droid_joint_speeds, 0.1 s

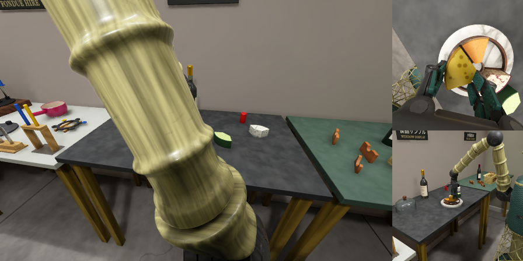R joints 157 -1 -65 127 29 -47 -54, 346 -616 106, -1 0 -100, -49 -87 0, 56. Torso joints 569. Base. Head -70 32. Camera 81 -85 492, 29 -80 -53, -94 -34 0

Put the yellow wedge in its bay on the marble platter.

[-0.03, 0.10, 0.08, 0.05, 0.05, 0.17, -0.02, 0.54, 0.000, 0.000, 0.000, 0.00, 0.00, 0.00]
